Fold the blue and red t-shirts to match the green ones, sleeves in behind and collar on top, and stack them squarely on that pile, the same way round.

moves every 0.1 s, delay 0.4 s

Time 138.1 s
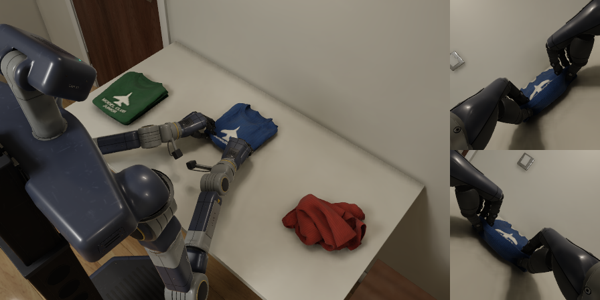C550 R513765471526579556533438571002t516536626i520554626m506553627r487547622l472549609e476756348 L490766491552579532432561459003t516465626i522447626m504447627r487452622l472451610e368755457

R500484500 L500484500
R500482500 L500482501e503496512
R501481501 L501481501e504495514
R502480501 L501480501e506495515
R502480502 L501479502e507494517
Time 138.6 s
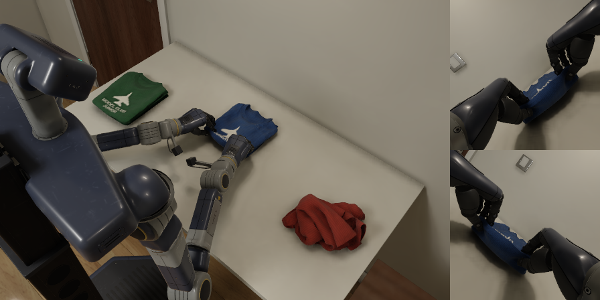C550 R513761471526579556533438571002t516536626i520554626m506553627r487547622l472549609e478756348 L490761491552579532432561459002t516465626i522447626m504447627r487452622l472451610e368754460

R502478503 L502478503e508493518
R503478504 L503478504e509491519
R504478504 L504478505e510490519
R505479504 L505478505e511489519
R505479505 L505478505e511489520
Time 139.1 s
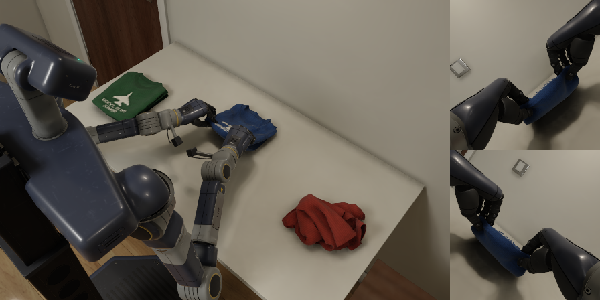C550 R514751472525579556533438571002t516536626i520554626m506553627r487547622l472549609e485754351 L491751493552579532432561459002t516465626i522447626m504447627r487452622l472451610e371751468

R505478506 L504479506e511488519
R505478506 L504479506500499499500e511487518
R504478505 L505478506
R504478505 L505478505
R504478505 L504478505
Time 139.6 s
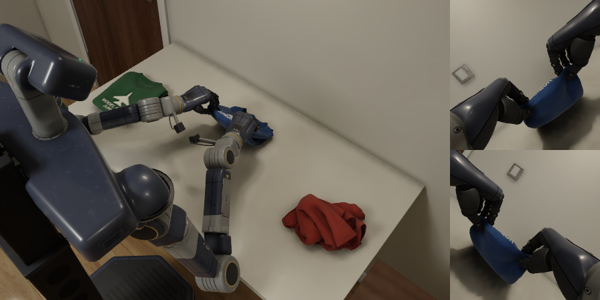C550 R517739475525579556533438571002t516536626i520554626m506553627r487547622l472549609e497749356 L494739495552579532432561459002t516465626i522447626m504447627r487452622l472451610e377746478

R504479505 L504478505
R504478505 L504478505
R504478504 L504478505
R504478504 L503478504e509482514
R504478504 L503478504
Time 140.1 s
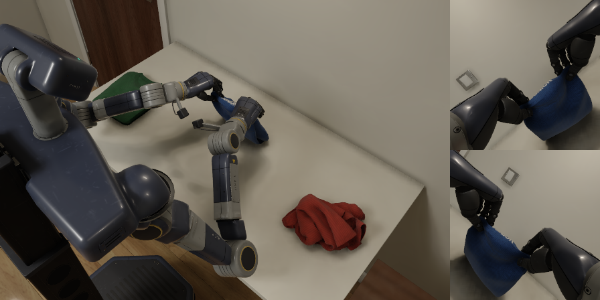C550 R520727478525579556533438572002t516536626i520554626m506553627r487547622l472549609e508742363 L497727499553579532433562458002t516465626i522447626m504447627r487452622l472451610e383739488

R504479504e514482510 L504479505
R504480504 L504480504
R503481503 L503481504
R502483503 L502483503
R502485503 L502485503
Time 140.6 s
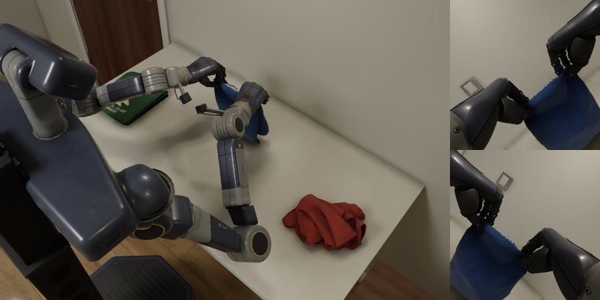C550 R522715481525579556533438572002t516536626i520554626m506553627r487547622l472549609e515734369 L499715502553579532433562458002t516465626i522447626m504447627r487452622l472451610e388730495

R502486502 L502486502
R502488502 L501488502
R501491501 L501490502
R500494500 L500494500
hold
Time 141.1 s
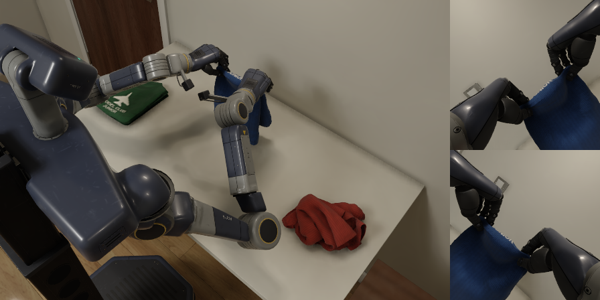C550 R525705484525579556533438572002t516536626i520554626m506553627r487547622l472549609e521726374 L501706504553579532433562459002t516465626i522447626m504447627r487452622l472451610e393723499

L499499499
hold
hold
hold
hold
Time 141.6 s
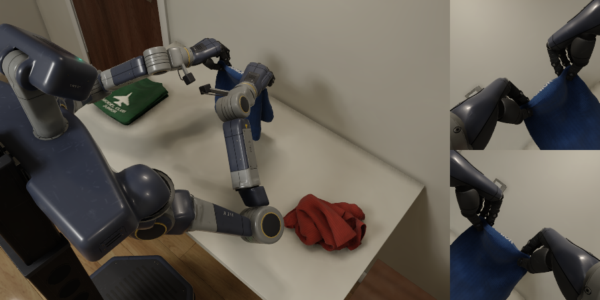C550 R525701485526579556533438571002t516536626i520554626m506553627r487547622l472549609e522723375 L502702505553579532433562459002t516465626i522447626m504447627r487452622l472451610e395720500

hold
hold
hold
hold
hold
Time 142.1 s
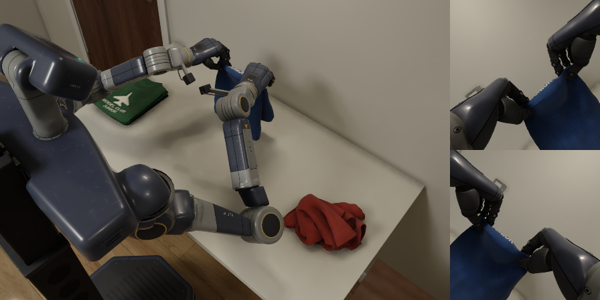C550 R525702485526579556533438571002t516536626i520554626m506553627r487547622l472549609e522723375 L502702505553579532433562459002t516465626i522447626m504447627r487452622l472451610e395720500

hold
hold
hold
hold
hold
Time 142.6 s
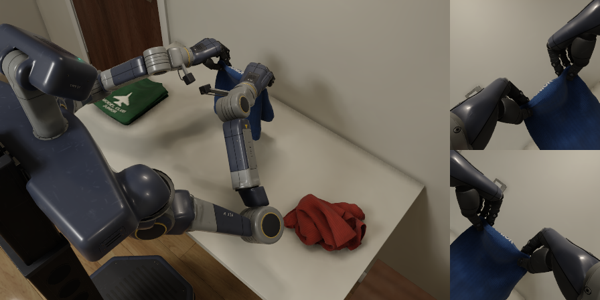C550 R525702485526579556533438571002t516536626i520554626m506553627r487547622l472549609e522723375 L502702505553579532433562459002t516465626i522447626m504447627r487452622l472451610e395720500

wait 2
R503497503 L503497503
R507494508 L506494508e503491504
R509493511 L509493511
R511492512 L511493512
R511491513e505486509 L511491513
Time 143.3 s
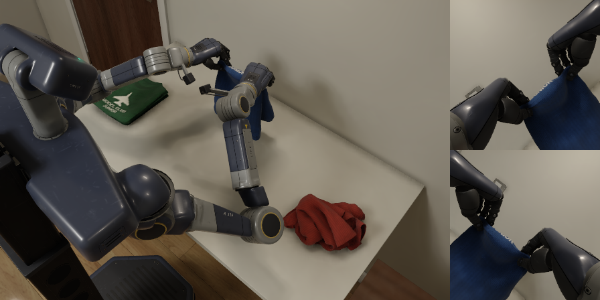C550 R526701485526579556533438571002t516536626i520554626m506553627r487547622l472549609e522723375 L502702506553579532433562459002t516465626i522447626m504447627r487452622l472451610e395720500

R511491512 L510491513
R509492510 L509492511
R507494508 L507494508
R504496505 L504496504
hold
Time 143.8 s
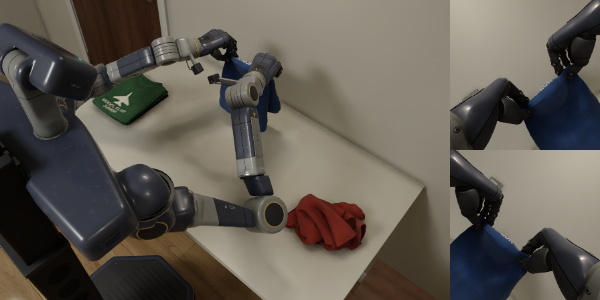C550 R532698492525579556533438572002t516536626i520554626m506553627r487547622l472549609e524718379 L508698513552579532433561458002t516465626i522447626m504447627r487452622l472451610e398715502

hold
hold
hold
hold
B500502500
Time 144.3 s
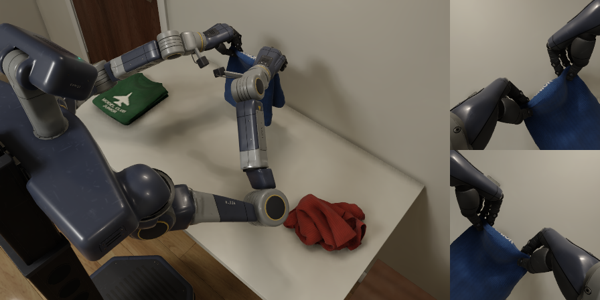C550 R535696495526579556533438571002t516536626i520554626m506553627r487547622l472549609e525715382 L511696516553579532433562459002t516465626i522447626m504447627r487452622l472451610e400712503

B499509501
B497519503
B495529504
B494538505
R495498501 B493546506
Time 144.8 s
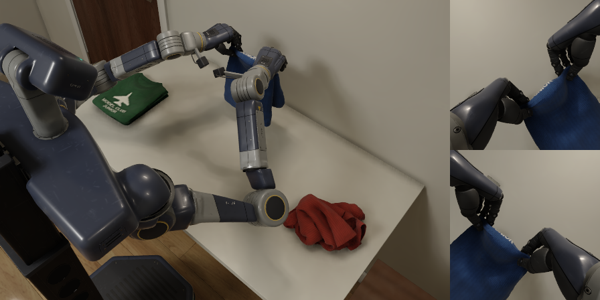C550 R535696495525579556533438571002t516536626i520554626m506553627r487547622l472549609e525715382 L511696516553579532433562459002t516465626i522447626m504447627r487452622l472451610e400713503

B492553507
B491558507
B490561508
B489564509
B489565509
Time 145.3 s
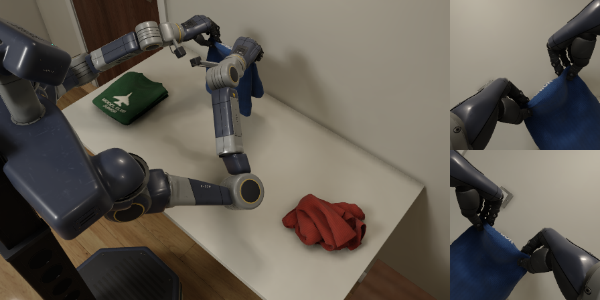C550 R515696509524579557531438572002t516536626i520554626m506553627r487547622l472549609e510715394 L492696529552579533434562457002t515465626i522447626m504447627r487452622l472451610e383713513

B490565508
B490562508
B491559508
B491554508
B492548506
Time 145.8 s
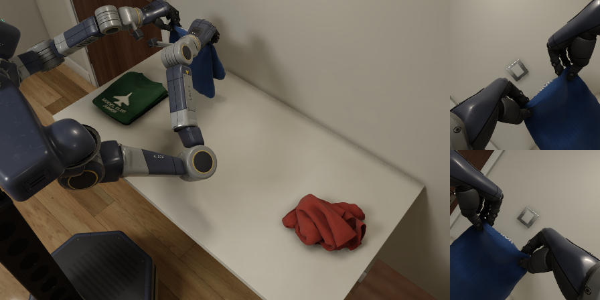C550 R481696532523579558529438573002t516536626i520554626m506553627r487547622l472549609e481715417 L457696552551579535435562455002t515465626i522447626m504447627r487452622l472451610e351713531

B494541505
B495533504
B496523503
B498513502
hold
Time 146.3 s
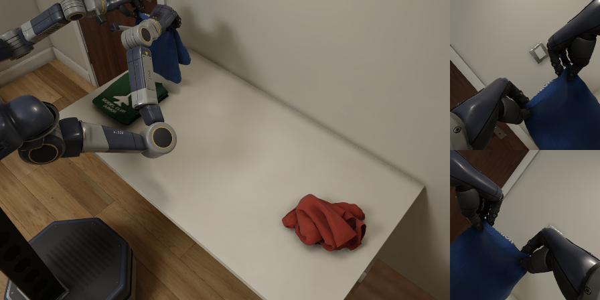C550 R451696552521579558527438574002t516536626i520554626m506553627r487547622l472549609e453715437 L427696571550579536437562453002t515465626i522447626m504447627r487452622l472451610e320713548

hold
hold
hold
hold
L497499500
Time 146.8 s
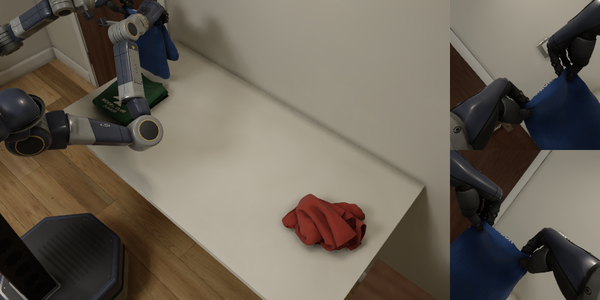C550 R443696557521579558526438574002t516536626i520554626m506553627r487547622l472549609e443715444 L418696576550579536437562453002t515465626i522447626m504447627r487452622l472451610e309713553

hold
hold
hold
hold
hold
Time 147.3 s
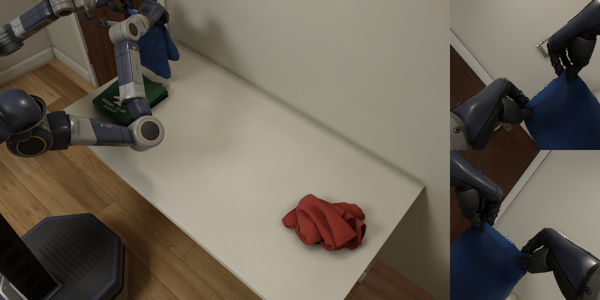C550 R443696557521579558526438574002t516536626i520554626m506553627r487547622l472549609e444715444 L418696576550579537437562453002t515465626i522447626m504447627r487452622l472451610e309713553

hold
hold
hold
R499502498 L499502498
R499505498 L499505498
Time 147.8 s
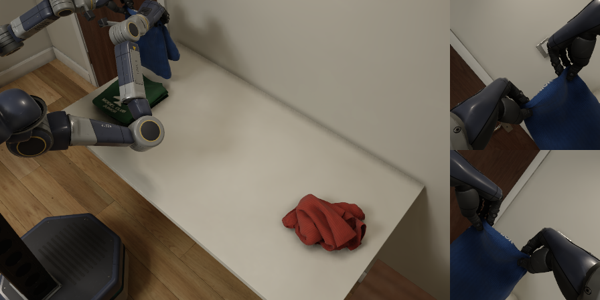C550 R443696557521579558527438574002t516536626i520554626m506553627r487547622l472549609e444715444 L418696576550579537437562453002t515465626i522447626m504447627r487452622l472451610e309713553

R498507497 L498507497
R498508496 L498507496
R498508496 L498508496
R498508496 L498508496
R497508495 L497509495
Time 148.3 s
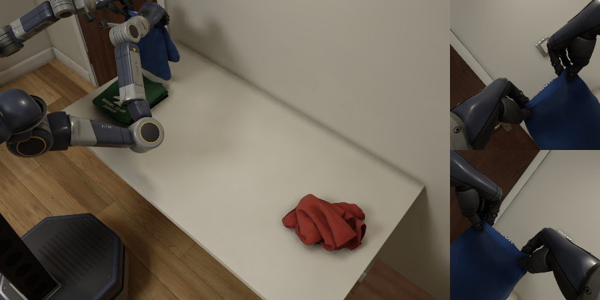C550 R443697557520579558527438574002t516536626i520554626m506553627r487547622l472549609e443716444 L418698576550579537437562453002t515465626i522447626m504447627r487452622l472451610e309714553

R496509494 L496509495500501500500
R496509494 L496508494
R495509493 L495508492
R494509491 L494509491
R493508490 L493509490
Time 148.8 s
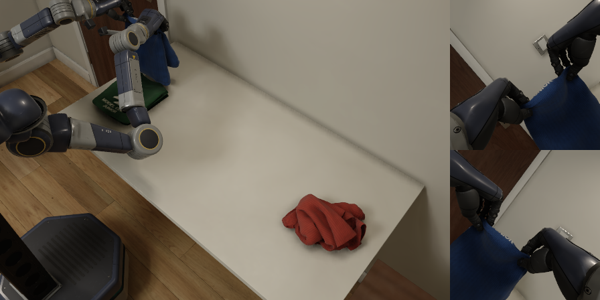C550 R442703555521579558527438574002t516536626i520554626m506553627r487547622l472549609e442720441 L417703574550579536437562453002t515465626i522447626m504447627r487452622l472451610e307718551

R492508488 L491508489e493507497
R490509487 L490508488
R490509488499500500500e497508491 L491509487
R492509489e497507491 L491510488
R492510489e494510491 L492510489500500501500
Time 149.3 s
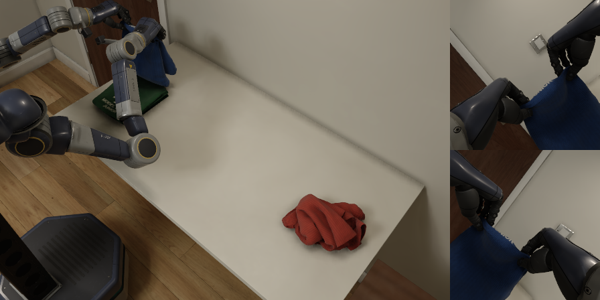C550 R439708551521578558526438574002t516536626i520554626m506553627r487547622l472549609e440726437 L414708569550579536437562454002t515465626i522447626m504447627r487452622l472451610e304723549

R491510489e493511490 L492510489
R492510489e493511490 L492510489
R492511489e493511490 L492511489
R492511489 L492511489
R492510490 L492510489
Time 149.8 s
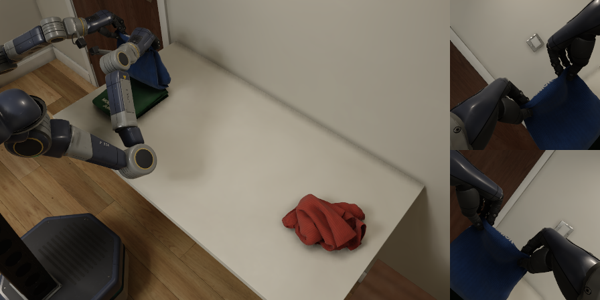C550 R435714544521579558527439574002t516536626i520554626m506553627r487547622l472549609e437731432 L410713563550579536436561454002t515465626i522447626m504447627r487452622l472451610e300728546

R492511490 L492511490
R492511489 L492511489
R492511489 L492511490
R492510489 L492511489
R492511489 L492511489
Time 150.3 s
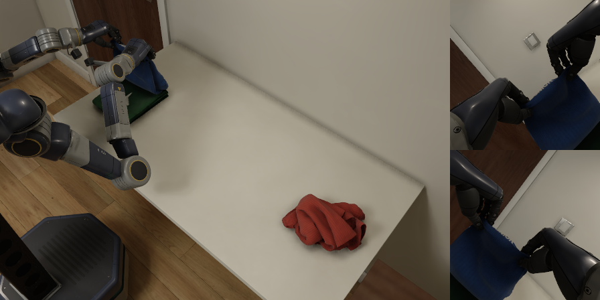C550 R431720539521579558527438574002t516536626i520554626m506553627r487547622l472549609e432738427 L405720557550579536436561453002t515465626i522447626m504447627r487452622l472451610e296734541

R492511490 L492510489e492509489
R493511490 L492511490e491508489
R492511489 L492511490e491509487
R492511489 L492511490e492510485
R492511489 L492511489e492510484
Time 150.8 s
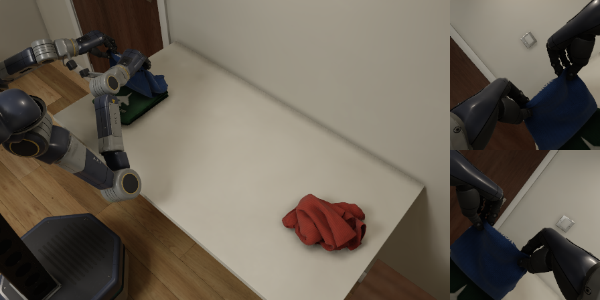C550 R426726533521579558527439574002t516536626i520554626m506553627r487547622l472549609e425745421 L401726552550579536436561453002t515465626i522447626m504447627r487452622l472451610e292741534

R493511489e483508487 L492511490e491509484
R493511490e483508487 L492511490e491509483
R493511490e481508488 L493511490e491508483
R492512490e479507487 L493512490e491507483
R492512490e480506487 L492512490e490506483
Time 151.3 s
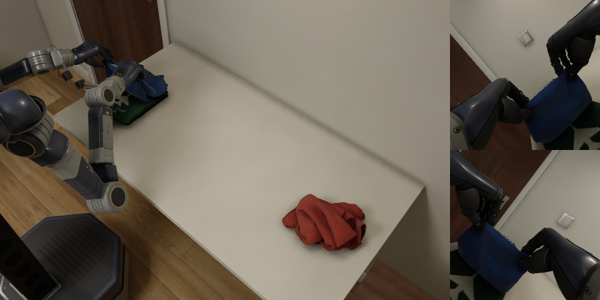C550 R422733528521579558527438574002t516536626i520554626m506553627r487547622l472549609e415751414 L397733546550579536436561453002t515465626i522447626m504447626r487452622l472451610e287747526

R493512490e483504486 L492512490e489505484
R493512490e489501484 L493512490e489503486
R492512490e495497482 L493512490e488501489
R493512490e500496482 L493511490e487499493
R493512490e503495484 L493511491
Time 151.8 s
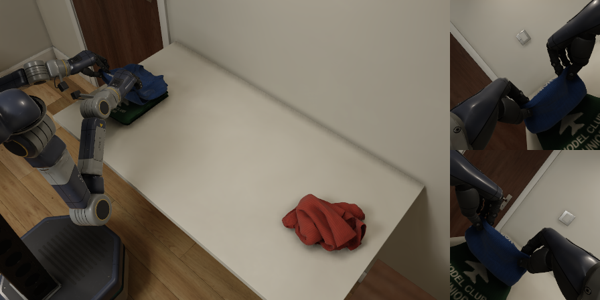C550 R418739523521579558526438574002t516536626i520554626m506553627r487547622l472549609e403755407 L393739541550579536436561453002t515465626i522447626m504447626r487452622l472451610e281751516

R494511492e505495486 L494511493
R495510494e506494488 L495511494
R496511495e506494490 L496511495
R497511496e505495491 L497511496
R498510497e505496493 L497510496
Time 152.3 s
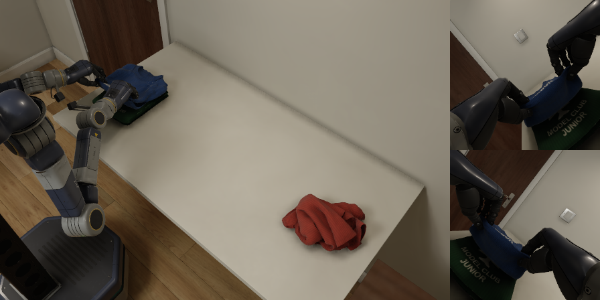C550 R415746518521579558526438574002t516536626i520554626m506553627r487547622l472549609e401753397 L390746536550579536436561453002t515465626i522447626m504447626r487452622l472451610e275752510

R498509497e505496494 L498509497
R498509497e505496495 L498508498
R498508498e505497496 L498508498
R498507498e504497497 L499508499
R499506498e504497497 L499506499
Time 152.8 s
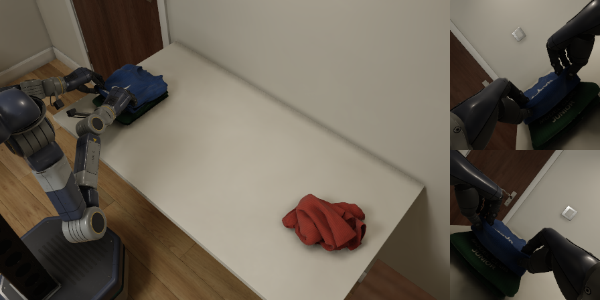C550 R413752516521579558527439574002t516536626i520554626m506553627r487547622l472549609e403751392 L388752534550579536436561453002t515465626i522447626m504447626r487452622l472451610e270750510

R500504499e503499499 L499503499
Re501500500 L499501499
hold
hold
hold
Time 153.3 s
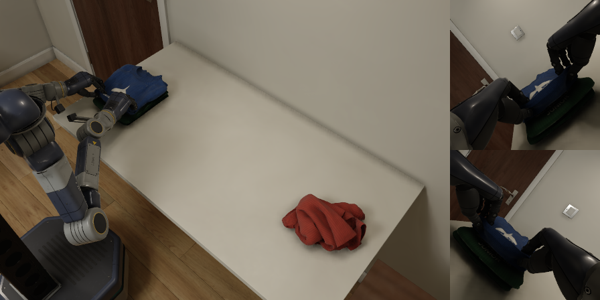C550 R413756515521579558526439574002t516536626i520554626m506553627r487547622l472549609e406749389 L387756534550579536436561453002t515465626i522447626m504447626r487452621l472451610e268749509

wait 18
R499500499t503534484i500483492m499490494r500504501l499504501 Lt503466485i497518492m501508495r500497501l499497500
Rt501511494i501503499m498505497r499514501l498511502e505498500 L499500499t501489495i499500499m500494499r500489501l498487501
Rt499488499i499516500m499516499r499522501l499522501 Lt499512499i499484500m500484499r499479501l499477500
Rt498482499i496517499m500518498r500523501l501522500 Lt499518500i499481499m499481499r500480500l501478500
Rt498478500i497518498m500518499r501513499 Lt500520500i498480498m500483499r501488499
Rt499489500i499509499m500508499r501507499l501508499 Lt500510500i499490499m500492500r501491499l502493499
Rt500497500i499504500l501504499 Lt500502499i500497499m500498500
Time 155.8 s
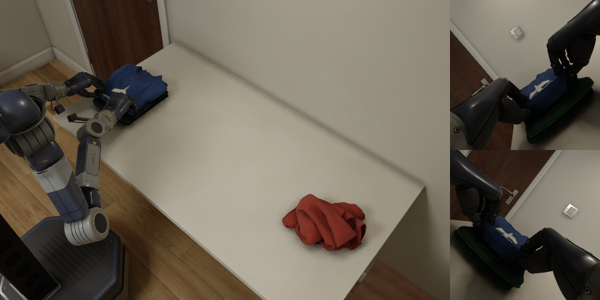C550 R413756515521579558527439574003t517537625i526554626m504555627r487552622l471553610e407748389 L387756534549579536436561453004t516464625i522445627m505445626r487449622l471447610e268749509

Rt500501500
R499500499i500499500e503499500 Lt500499500i500501500r500499500
Rt500501500e506497499 L499500499
R499500498
Re506497500 L499500499
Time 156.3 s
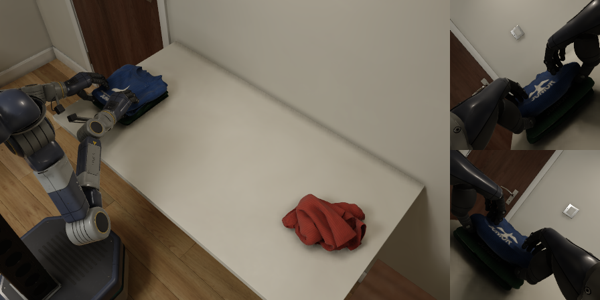C550 R413756515521579558527439574042t515518624i521575625m504575625r487574622l472576609e407748389 L387756534549579536436561453042t515482624i521425625m504425625r487426622l473424609e268749509

Re508497500 L499500498
R499500499e508497501 L499500498
Re505498500
R499500499 L499500499
R499500498
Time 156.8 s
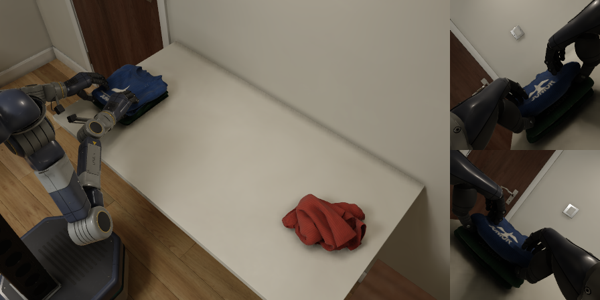C550 R412756514521579558527439574040t515519624i521574625m504575625r487575622l473577609e409747389 L387756534549579536436561453040t515481624i521426625m504425625r487425622l473423609e268749509

L499500498
Re502499500 L499500498
R498500499e505497500 L499500499
Re505498500 L499500499
R499500499 L499500499
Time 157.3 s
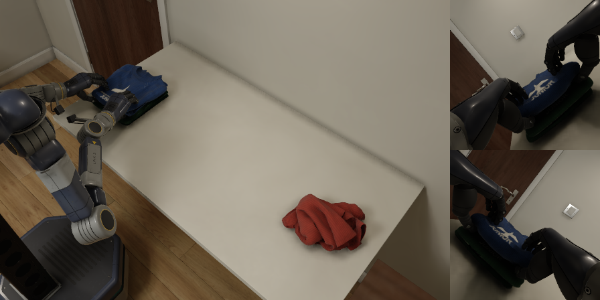C550 R412757514521579558527439574040t515519624i521574625m504575625r487575622l473577609e411746389 L387757533549579536436561453040t515481624i521426625m504425625r487425622l473423609e268749509

hold
hold
R499499499 L499500499
R496499496e502498498 L497500495
R493500493e504495495 L494499492
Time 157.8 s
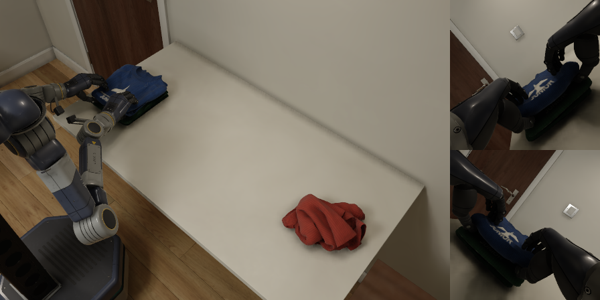C550 R412757514521579558527439574040t515519624i521574625m504575625r487575622l473577609e413745389 L387757533549579536436561453040t515480624i521426625m504425625r487425622l473423609e267749509

R491500490e507492494 L493499489
R491500488e510490494 L492499488e494494507
R491499488e512489494 L491500488e494491514
R491500488e513488495 L491500488e495490517
R493499488e513488496 L490499489e496491515
R495497488498500501500e512489497 L490496491499500501500e497493511
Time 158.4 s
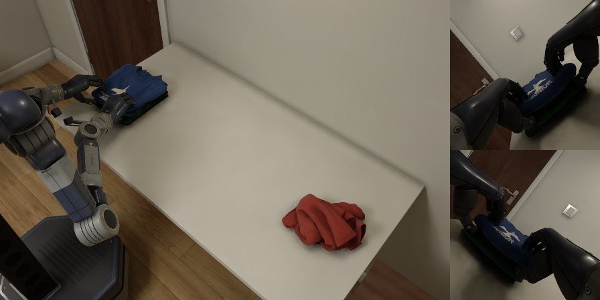C550 R409757511521579558526439574040t515519624i521574625m504575625r487575622l473577609e415743387 L385757530550579536436561453040t515480624i521426625m504426625r487425622l473423609e266748510

R498490488496500501500e512489498 L491490494498500503500e500496507
R501484489495500501500e513488500 L492485495497500504500
R503483491495500502500e515488503 L494483498497500505500
R504484494494500502500e516489507 L496483502496500506500
R506484496493500502500e515490510 L497484503496500506500
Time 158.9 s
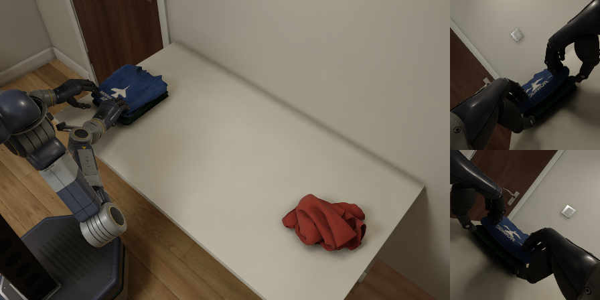C550 R406756505520580557527440575040t515519624i521574625m504575625r487575622l473577609e421737384 L380756524549579536436561453040t515480624i521426625m504426625r487425622l473423609e263743517

R506483496493500503500e512494509 L498484504496500506500
R506484496493500503500e512494511 L498484504496500506500
R506484497493500502500 L498483504496500506500
R507484498493500502500 L498483505496500506500
R508484499493500502500 L498484506495499506500
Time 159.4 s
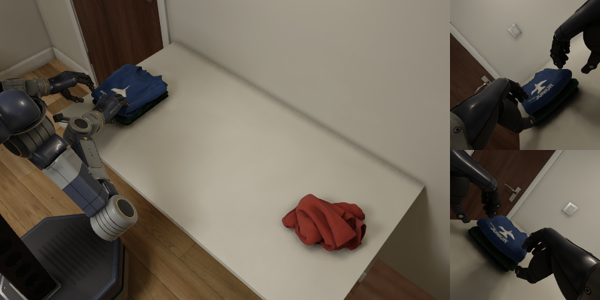C550 R408748500517586548529449581040t515519624i521574625m504575625r487575622l473577609e429730386 L377748524541586530430551449040t515480624i521426625m504426625r487425622l473423609e266744518

R509484500493500502500 L499485508496499505500
R509485501494500502500 L499485508496500505500
R508487502495500502500 L499486509497500505500
R507488503495500502500 L501487508497499504500
R507490503496500501500 L501489506498499503500
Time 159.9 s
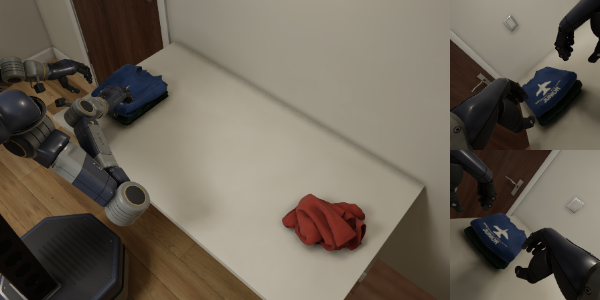C550 R412739499513593536531462587040t515519624i521574625m504575625r487575622l473577609e438724394 L376739526530593522425537445040t515480624i521426625m504426625r487425622l473423609e282752514

R506492502497501501500 L501491505498500502500
R502495500 L500495503
hold
hold
L499499499
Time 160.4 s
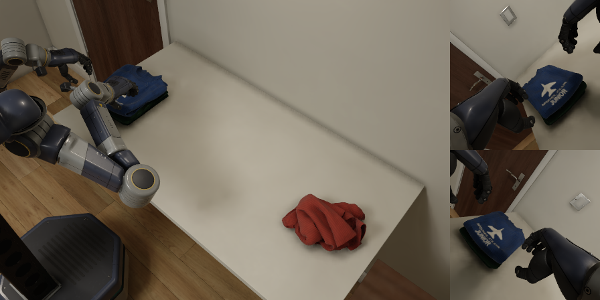C550 R417733500509596526532473591040t515519624i521574625m504575625r487575622l473577609e446715400 L376732530522596516422527443040t515480624i521426625m504426625r487425622l473423609e294746528

R501499500t500495500i500505500m500504500r500505500l500505500 L499499500t500504500i500496500m500496500r500496500l500496500
R507498501t500491500i500509500m500508500r500509500l500509500 L498497502t500509500i500491500m500491500r500491500l500494500
R514497501499501500500 L496495504m500492500
R520497501499502501500l500504500e500492493 L495494505l500496500
R524496502499503501500e501492492 L494493506l500496500
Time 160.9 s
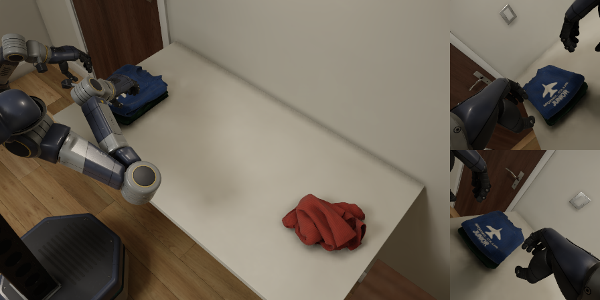C550 R417731500509597525533474591040t515519624i521574625m504575625r487575622l473577609e446714401 L376731531521597515422526443040t515480624i521426625m504426625r487425622l473423609e295745530

R528496502499504500500e501493493 L493491507l500497500
R532495502499504500500e501493493 L493490508
R535494503499504501500e501493494 L493490509
R537494503499504501500e501493498 L492490510
R537495502499504500500e502492499 L492489510
